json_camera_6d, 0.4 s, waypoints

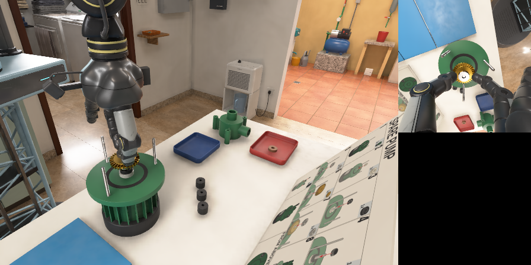R -152 28 489, -4 86 51, -53 -45 72, 33, tips 0 -29 176, 30 125 157, 0 27 178, -30 124 157. Base. Camera 467, 3 -86 -51
{"arm": {"position": [-0.152, 0.028, 0.489], "rotation": [-0.849, 0.241, -0.470, -0.527, -0.455, 0.718], "gripper": 0.033, "thumb": [0.000, -0.029, 0.176], "index": [0.030, 0.125, 0.157], "middle": [0.000, 0.027, 0.178], "ring": [-0.030, 0.124, 0.157]}, "base": [0.000, 0.000, 0.000]}

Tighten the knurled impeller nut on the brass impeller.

{"arm": {"position": [-0.152, 0.028, 0.489], "rotation": [-0.847, 0.242, -0.474, -0.530, -0.455, 0.716], "gripper": 0.028, "thumb": [0.000, -0.024, 0.175], "index": [0.030, 0.125, 0.157], "middle": [0.000, 0.024, 0.178], "ring": [-0.030, 0.124, 0.157]}, "base": [0.000, 0.000, 0.000]}
